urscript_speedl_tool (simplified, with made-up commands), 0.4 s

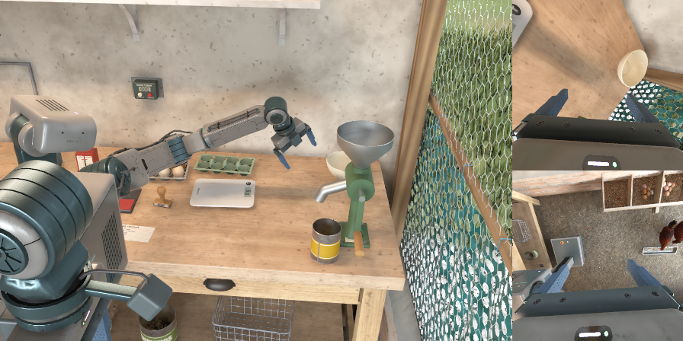R -167 443 310, 0 100 0, -9 0 -100, 110. L 150 868 1514, 42 88 25, 75 -48 45, 110. Camera 1897, 0 53 85, 100 0 0

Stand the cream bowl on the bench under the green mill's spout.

right: speedl(in_tool([0.000, 0.001, 0.000, 0.00, 0.00, 0.00]), a=5)
right: rq_move(0)
left: speedl(in_tool([0.015, 0.053, 0.055, 0.00, 0.00, 0.00]), a=5)
left: rq_move(29)
